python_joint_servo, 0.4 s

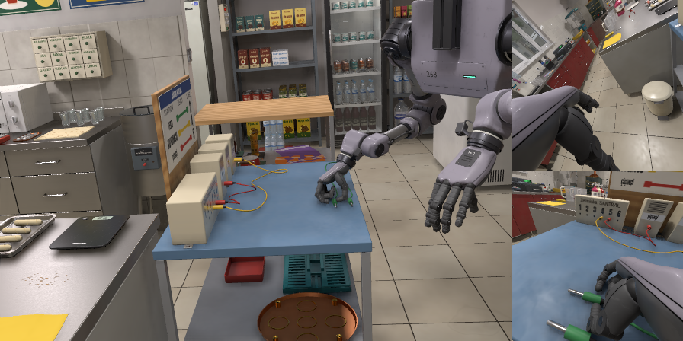R joints -45 13 128 2 -41 54, 271 -288 -3, 20 42 -88, 84 -53 -6, 11, tips 16 29 108, 23 65 109, 5 44 74, -11 40 66, -27 38 59. L joints 3 52 129 -139 84 -150, 412 289 186, 0 0 -100, -100 0 0, 96, tips 15 12 123, 26 -105 124, 5 -106 125, -16 -106 122, -40 -102 103. Torso joints 527. Base. Camera 1168 897 596, -45 -84 -30, -87 49 -9
right.servo_j([-0.781, 0.230, 2.236, 0.043, -0.715, 0.943])
right.gripper.move(0.011)
right.move_thumb(0.016, 0.029, 0.108)
right.move_index(0.023, 0.065, 0.109)
right.move_middle(0.005, 0.044, 0.074)
right.move_ring(-0.011, 0.040, 0.066)
right.move_little(-0.027, 0.038, 0.059)
left.servo_j([0.053, 0.911, 2.258, -2.420, 1.461, -2.613])
left.gripper.move(0.096)
left.move_thumb(0.015, 0.012, 0.123)
left.move_index(0.026, -0.105, 0.124)
left.move_middle(0.005, -0.106, 0.125)
left.move_ring(-0.016, -0.106, 0.122)
left.move_little(-0.040, -0.102, 0.103)
torso.move(0.527)
base.move(0.000, 0.000, 0.000)

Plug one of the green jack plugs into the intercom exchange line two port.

right.servo_j([-0.781, 0.230, 2.233, 0.041, -0.713, 0.944])
right.gripper.move(0.007)
right.move_thumb(0.015, 0.031, 0.108)
right.move_index(0.022, 0.061, 0.109)
right.move_middle(0.005, 0.043, 0.074)
right.move_ring(-0.011, 0.041, 0.065)
